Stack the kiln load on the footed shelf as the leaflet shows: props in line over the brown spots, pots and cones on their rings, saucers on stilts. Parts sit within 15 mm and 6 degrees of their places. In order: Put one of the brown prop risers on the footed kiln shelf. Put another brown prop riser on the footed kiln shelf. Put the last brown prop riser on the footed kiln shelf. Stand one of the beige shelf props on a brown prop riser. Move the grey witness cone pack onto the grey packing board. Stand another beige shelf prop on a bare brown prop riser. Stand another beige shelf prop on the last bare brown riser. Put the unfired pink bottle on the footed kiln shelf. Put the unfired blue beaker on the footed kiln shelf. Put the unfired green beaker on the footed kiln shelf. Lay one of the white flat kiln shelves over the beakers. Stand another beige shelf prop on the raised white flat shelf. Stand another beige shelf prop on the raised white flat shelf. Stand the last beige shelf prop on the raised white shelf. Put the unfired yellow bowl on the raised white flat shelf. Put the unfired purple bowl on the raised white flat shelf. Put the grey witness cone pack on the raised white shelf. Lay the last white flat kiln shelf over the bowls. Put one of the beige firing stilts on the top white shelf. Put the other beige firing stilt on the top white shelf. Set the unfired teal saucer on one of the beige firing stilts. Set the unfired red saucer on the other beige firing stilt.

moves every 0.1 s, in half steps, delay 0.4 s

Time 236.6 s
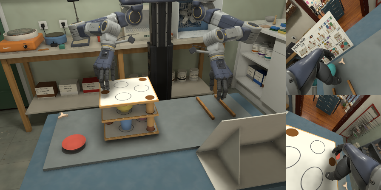C529 R459607468500600500476500403071t514504624i524590625m506590625r490541566l479539559e411568551 L574620460500600499484501599071t514496624i524410626m506411626r490460566l478461560e633575535

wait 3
B500497500
B500487500
L497498500 B500474500
L490498500 B500462501
B500453500
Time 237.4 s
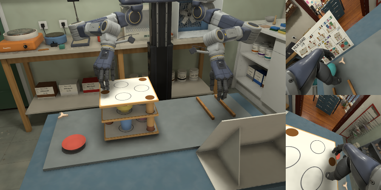C529 R459607468500600500476500403071t514504624i524590625m506590625r490541566l479539559e411568551 L574620460500600500484500599071t514496624i524410626m506411626r490460566l478461560e633575535

B501447500
B501445500
B500447501
B500453501
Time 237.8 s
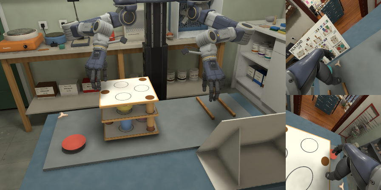C529 R447607465500600500476500403071t514504624i524590625m506590625r490541566l479539559e401568549 L563620458500600500484500599071t514496624i524410626m506411626r490460566l478461560e622575533

B500462500
B500473500
L508500503 B500486500
hold
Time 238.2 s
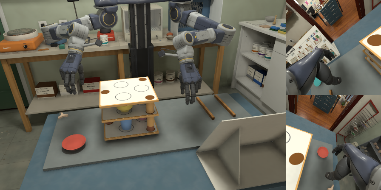C529 R423608461500600500476500403071t514504624i524590625m506590625r490541566l479539559e378568545 L538620453501600500484500599071t514496624i524410626m506411626r490460566l478461560e599575529

hold
hold
hold
L492498501500500500500
